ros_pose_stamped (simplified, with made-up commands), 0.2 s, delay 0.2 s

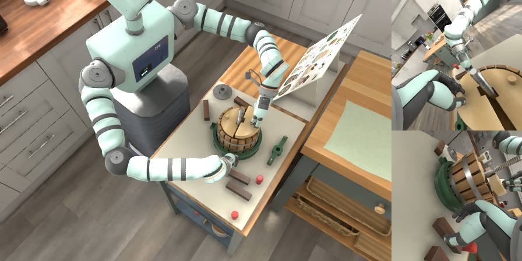R 597 -98 59, 24 5 -97, -19 98 0, 38, tips 13 14 105, 20 65 106, 5 64 105. L 577 55 192, -9 -3 -100, -47 88 2, 6, tips 12 -28 104, 21 -45 106, 5 -48 105. Base. Camera 793 -448 1016, -37 35 -86, 75 65 -6
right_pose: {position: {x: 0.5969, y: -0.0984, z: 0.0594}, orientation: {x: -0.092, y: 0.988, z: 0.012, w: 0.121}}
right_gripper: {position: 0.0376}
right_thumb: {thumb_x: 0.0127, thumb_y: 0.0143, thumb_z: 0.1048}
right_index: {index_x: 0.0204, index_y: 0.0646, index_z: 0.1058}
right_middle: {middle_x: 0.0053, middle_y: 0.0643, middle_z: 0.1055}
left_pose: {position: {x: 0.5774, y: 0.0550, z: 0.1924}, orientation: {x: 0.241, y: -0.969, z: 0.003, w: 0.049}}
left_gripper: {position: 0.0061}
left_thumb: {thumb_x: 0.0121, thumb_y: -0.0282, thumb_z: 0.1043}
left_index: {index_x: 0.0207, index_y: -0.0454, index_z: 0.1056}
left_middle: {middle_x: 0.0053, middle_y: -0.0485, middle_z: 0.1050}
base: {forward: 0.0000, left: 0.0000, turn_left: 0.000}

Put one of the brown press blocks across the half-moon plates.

right_pose: {position: {x: 0.5957, y: -0.0967, z: 0.0468}, orientation: {x: -0.092, y: 0.988, z: 0.012, w: 0.121}}
right_gripper: {position: 0.0327}
right_thumb: {thumb_x: 0.0127, thumb_y: 0.0183, thumb_z: 0.1048}
right_index: {index_x: 0.0204, index_y: 0.0596, index_z: 0.1058}
right_middle: {middle_x: 0.0053, middle_y: 0.0613, middle_z: 0.1055}
left_pose: {position: {x: 0.5716, y: 0.0563, z: 0.1879}, orientation: {x: 0.252, y: -0.965, z: 0.031, w: 0.071}}
left_gripper: {position: 0.0000}
left_thumb: {thumb_x: 0.0126, thumb_y: -0.0382, thumb_z: 0.1014}
left_index: {index_x: 0.0188, index_y: -0.0408, index_z: 0.1037}
left_middle: {middle_x: 0.0046, middle_y: -0.0431, middle_z: 0.1032}
base: {forward: 0.0001, left: 0.0001, turn_left: 0.000}
